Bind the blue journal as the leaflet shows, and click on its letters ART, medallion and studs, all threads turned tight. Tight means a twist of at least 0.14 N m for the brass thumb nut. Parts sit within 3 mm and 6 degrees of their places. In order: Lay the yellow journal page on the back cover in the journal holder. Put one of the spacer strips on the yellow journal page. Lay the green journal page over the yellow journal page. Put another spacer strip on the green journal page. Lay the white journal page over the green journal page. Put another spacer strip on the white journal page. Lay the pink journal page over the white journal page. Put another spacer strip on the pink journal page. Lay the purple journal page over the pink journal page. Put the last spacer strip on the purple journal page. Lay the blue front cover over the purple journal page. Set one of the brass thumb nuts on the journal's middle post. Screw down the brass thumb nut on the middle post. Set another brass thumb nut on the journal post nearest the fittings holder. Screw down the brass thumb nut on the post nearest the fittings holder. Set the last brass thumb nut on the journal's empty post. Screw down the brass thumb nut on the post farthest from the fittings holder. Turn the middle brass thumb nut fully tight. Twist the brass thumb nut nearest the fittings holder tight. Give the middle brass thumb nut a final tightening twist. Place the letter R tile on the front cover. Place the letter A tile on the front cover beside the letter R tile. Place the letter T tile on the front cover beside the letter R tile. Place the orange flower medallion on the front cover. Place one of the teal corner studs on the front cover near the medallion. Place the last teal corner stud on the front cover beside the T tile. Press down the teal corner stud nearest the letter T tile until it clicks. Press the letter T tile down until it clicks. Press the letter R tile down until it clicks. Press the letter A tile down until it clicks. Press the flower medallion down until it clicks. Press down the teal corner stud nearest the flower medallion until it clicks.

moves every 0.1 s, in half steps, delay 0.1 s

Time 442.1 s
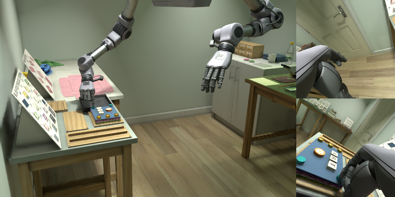C519 R425636613512593466514465407000t522544581i521549625m505544575r489540566l473537560e463545683 L565582525500600500564500577096t515512623i526395624m505394625r484394622l460398603e643523596

R504512501i500496499
R503504500
R503498500i500496499
R500490500
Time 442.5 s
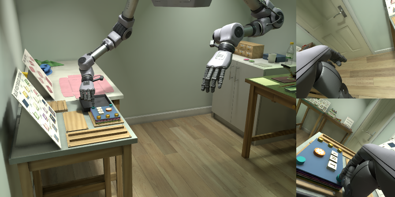C519 R425636612511594467514466407000t522544581i520548625m505544575r489540566l473537560e463545684 L565582525500600500564500577096t515512623i526395624m505394625r484394622l460398603e643523596

R500484500
R501482498i500501500
R516490492
R533498484
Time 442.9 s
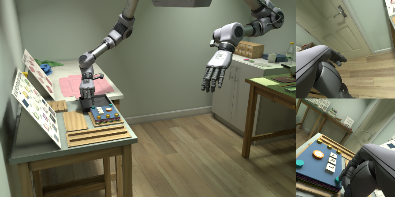C519 R426633612511594468514466407000t521544580i520545624m505544575r489540566l473537560e464544686 L565581525500600500564500577096t515512623i526395624m505394625r484394622l460398603e643523596

R540504482
R534504483
R520506489
R508510496
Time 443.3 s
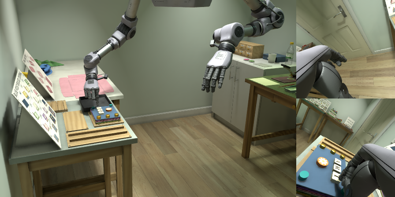C519 R433634608511594468514466407000t521544580i520545624m505544575r489540566l473537560e470546686 L566581525500600500564500577096t515512623i526395624m505394625r484394622l460398603e643523596

R500510500
R500510500
R502512501
R503514502
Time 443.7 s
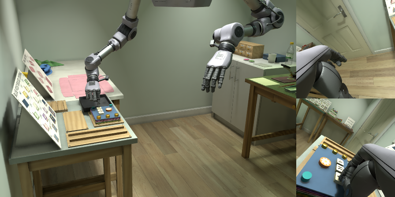C519 R433636608511594467514466407000t521544580i520545624m505544575r489540566l473537560e470547685 L565581525500600500564500577096t515512623i526395624m505394625r484394622l460398603e643523596

R502518504i500502501
R504522505i500501500
Ri500501501
Ri500502501
